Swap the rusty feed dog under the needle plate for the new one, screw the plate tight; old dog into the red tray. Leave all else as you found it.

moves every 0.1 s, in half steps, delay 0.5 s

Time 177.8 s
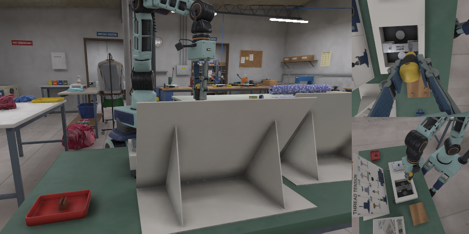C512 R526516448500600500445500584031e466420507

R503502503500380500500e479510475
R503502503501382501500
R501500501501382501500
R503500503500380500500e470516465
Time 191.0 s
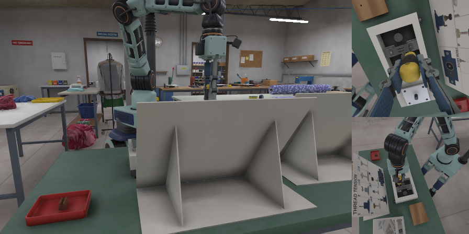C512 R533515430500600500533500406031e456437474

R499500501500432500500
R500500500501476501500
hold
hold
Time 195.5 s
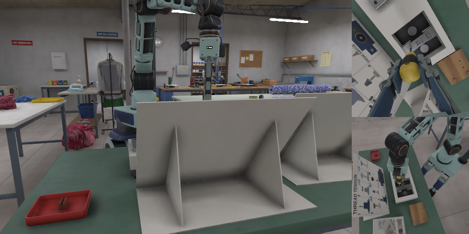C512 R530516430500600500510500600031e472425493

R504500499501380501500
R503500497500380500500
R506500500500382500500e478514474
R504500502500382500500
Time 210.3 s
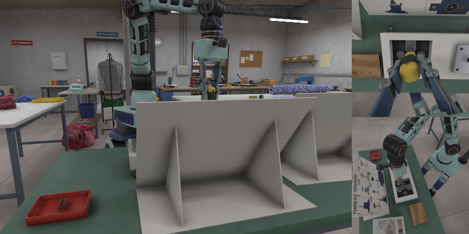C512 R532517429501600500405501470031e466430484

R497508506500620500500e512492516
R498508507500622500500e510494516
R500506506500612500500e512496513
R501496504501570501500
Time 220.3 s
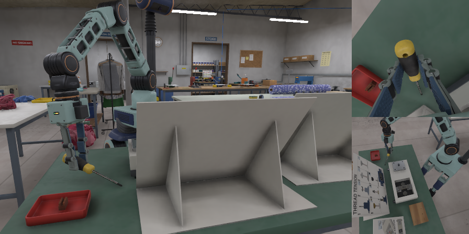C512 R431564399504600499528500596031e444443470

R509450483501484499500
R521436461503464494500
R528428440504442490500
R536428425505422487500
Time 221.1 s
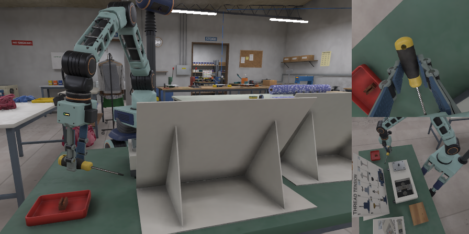C512 R431560396487599502514499599031e452443467

R554518438490394490500e481550471
R564544448487398493500
R572560454483402494500
R570572464485416495500
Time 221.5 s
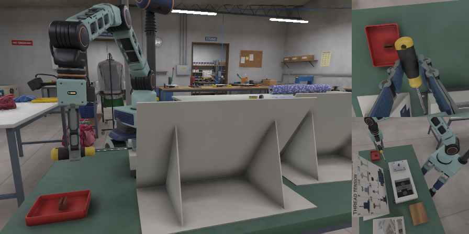C512 R440546379497600499450499587031e447449463

R557574473487438498500
R537566484493464498500
R520556495496482498500
R507544499
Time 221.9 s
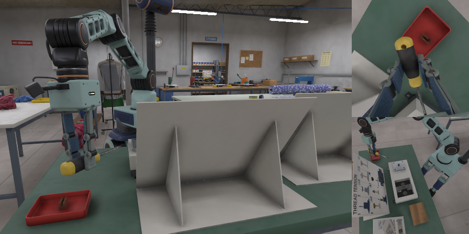C512 R451549366506600494404508526031e443460456

R500532500
R499520501
R500514500
hold
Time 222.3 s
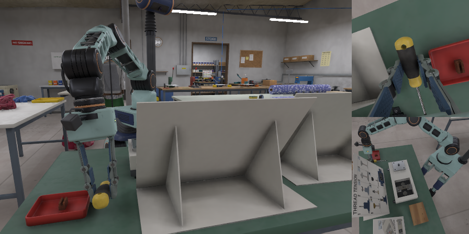C512 R463564360512599490403510478031e444470450

hold
R500504500
R500502500499500499514
hold
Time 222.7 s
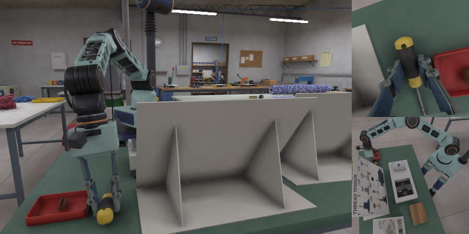C512 R464571359513599490404510475031e444473449

hold
hold
hold
hold
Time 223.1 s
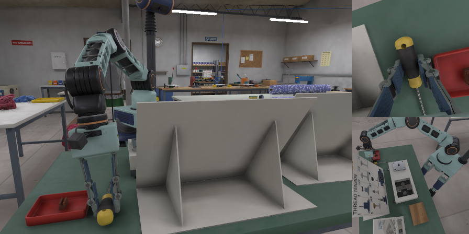C512 R464571359513599490404510475032e444473449

R499492501
R497482503
R496464504
R496450504
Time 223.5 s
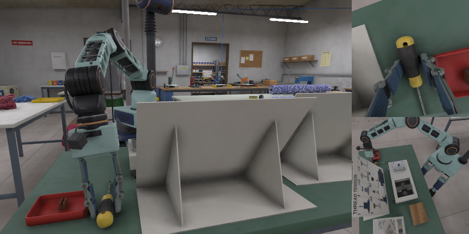C512 R464572359513599489404510475044e443473449

R494436503
R496430504
R497428503
R499428501
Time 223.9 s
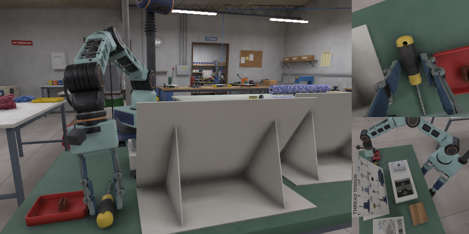C512 R464568360513598489404510475045e443470450

R500446500e497488508
R500466500
R500486500
R500496500
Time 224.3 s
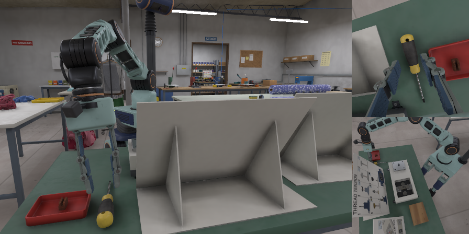C512 R463553361513598489404510475045e443464453

hold
hold
hold
hold
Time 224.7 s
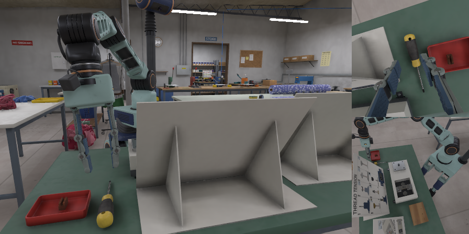C512 R463544361513598489404510475045e443462455

hold
hold
hold
hold
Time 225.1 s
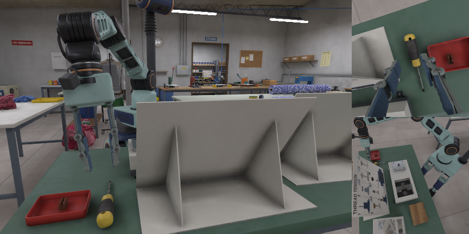C512 R463544361513598489404510475045e443462455

hold
hold
hold
hold
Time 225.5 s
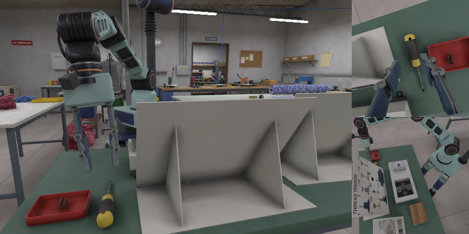C512 R463544361513598489404510475045e443462455

done
